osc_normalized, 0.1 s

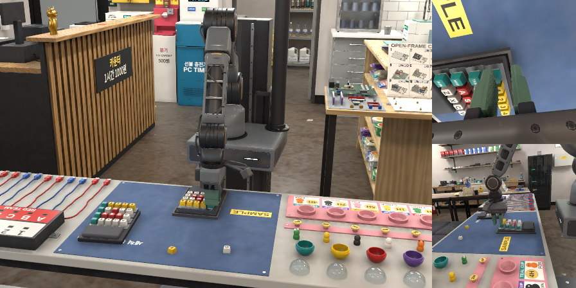R 461 71 59, 0 0 -100, 100 9 0, 20. Base. Camera 1699 434 651, -91 -26 -31, -28 96 0

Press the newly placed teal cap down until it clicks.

[-0.028, -0.038, 0.025, -0.030, -0.009, 0.049, -0.28, 0.000, 0.000, 0.000]
